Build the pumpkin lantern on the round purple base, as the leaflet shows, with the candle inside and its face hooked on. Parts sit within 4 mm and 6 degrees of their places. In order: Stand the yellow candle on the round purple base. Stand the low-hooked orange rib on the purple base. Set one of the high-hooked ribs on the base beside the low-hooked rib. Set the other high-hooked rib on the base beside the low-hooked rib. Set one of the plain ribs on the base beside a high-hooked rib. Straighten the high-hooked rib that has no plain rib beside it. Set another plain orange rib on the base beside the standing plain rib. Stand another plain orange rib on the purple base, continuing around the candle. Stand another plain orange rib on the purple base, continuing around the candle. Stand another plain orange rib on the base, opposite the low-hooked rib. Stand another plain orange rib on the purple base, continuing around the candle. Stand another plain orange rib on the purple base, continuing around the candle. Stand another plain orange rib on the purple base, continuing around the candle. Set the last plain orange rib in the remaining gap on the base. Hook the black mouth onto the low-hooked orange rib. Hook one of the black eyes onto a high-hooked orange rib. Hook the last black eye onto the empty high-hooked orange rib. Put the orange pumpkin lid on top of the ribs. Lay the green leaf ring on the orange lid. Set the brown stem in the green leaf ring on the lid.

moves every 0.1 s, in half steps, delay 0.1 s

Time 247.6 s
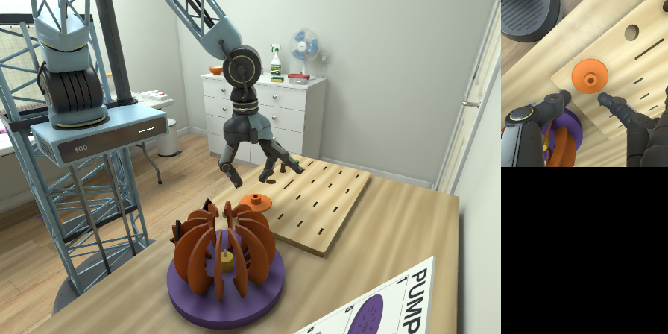C527 R502590416504600501593496537044t500466676i530624657m500533678r470624657e420437417

R509526517500482500500
R504516504
R500506502500498500500
hold
hold
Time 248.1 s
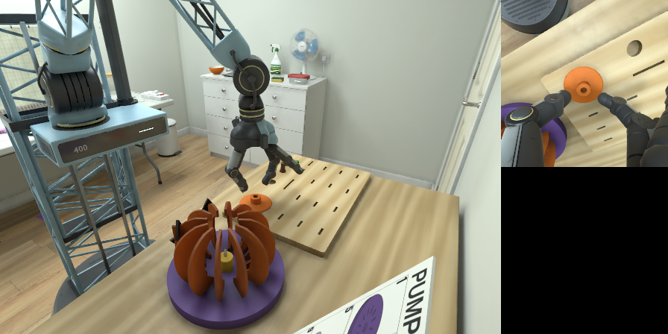C527 R504594418503600502589497545044t500466676i530624657m500533678r470624657e424439416

hold
hold
R500510496
R502522494
R502538494
R502544498500500498500
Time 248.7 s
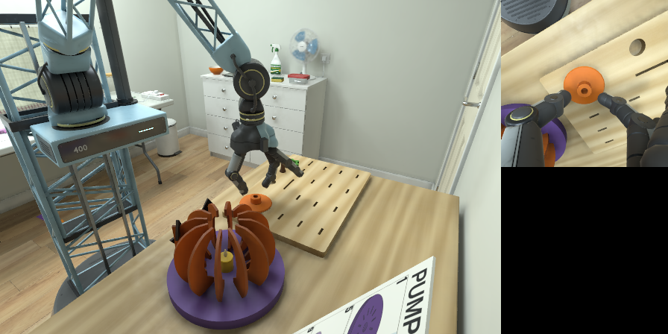C527 R504598417503600502590497544044t500466676i530624657m500533678r470624657e426441415

R500542500
R500530500
R498516500500500500500
hold
hold
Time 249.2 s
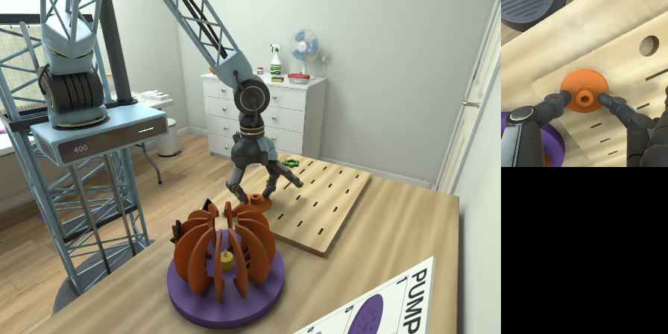C527 R504604417503600502589496545044t500466676i530624657m500533678r470624657e430444413

Rt500499500
hold
Rt500504500m500497500
Rt500505500m500495500
Rm500495500
Rt500505500m500495500
Rt500505500m500495500
Rt500505500m500495500
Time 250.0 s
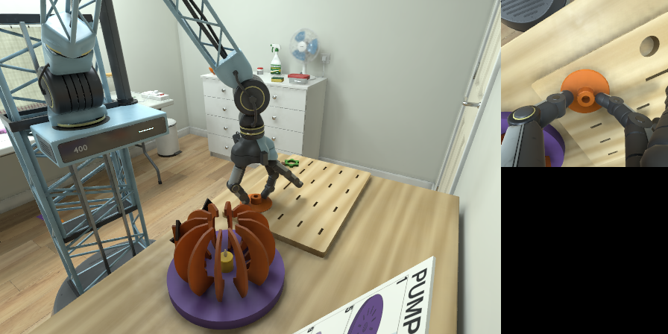C527 R504604417503600502589496545033t500471676i530624657m500527678r470624657e430444413

Rt500505500m500495500
Rt500505500m500501500
Rt500505500
Rt500502499i500499501m500494498r500499500
Rt500505498i500497503m500485496r500495504
Rt500509496i500494505m500479493r500493506
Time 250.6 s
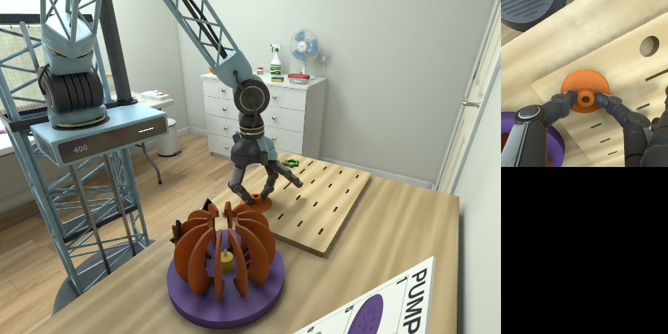C527 R504604417504600502589496545025t500476676i530624657m500525678r470623658e430444413

R500494500t500510496i500492506r500492506
R500482500t500511496i500492506r500492506
R500464500i500492506r500492506
R500450498i500492505r500492505
R500428496i500492505r500492505
